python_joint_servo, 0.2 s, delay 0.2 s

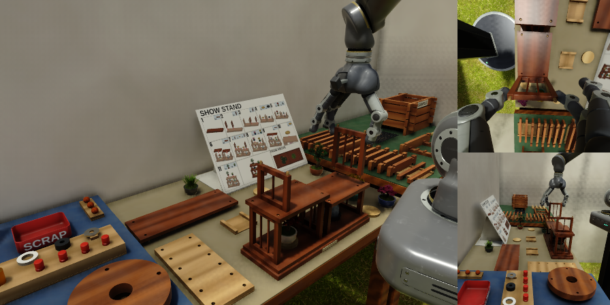R joints 40 -3 1 128 -17 65 -43, 348 -227 260, 0 0 -100, 97 -22 0, 85, tips 0 -58 176, 30 95 176, 0 51 178, -30 95 176. Torso joints 715. Base. Camera 61 625 524, 60 -72 -35, -78 -63 -3
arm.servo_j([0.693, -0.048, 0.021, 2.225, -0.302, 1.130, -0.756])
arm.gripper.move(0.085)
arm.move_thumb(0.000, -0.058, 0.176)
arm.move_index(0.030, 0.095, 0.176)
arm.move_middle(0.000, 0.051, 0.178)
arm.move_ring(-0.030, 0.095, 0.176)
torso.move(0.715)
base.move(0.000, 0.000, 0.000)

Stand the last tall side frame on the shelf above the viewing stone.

arm.servo_j([0.686, -0.029, 0.024, 2.268, -0.275, 1.046, -0.729])
arm.gripper.move(0.071)
arm.move_thumb(0.000, -0.030, 0.173)
arm.move_middle(0.000, 0.009, 0.168)
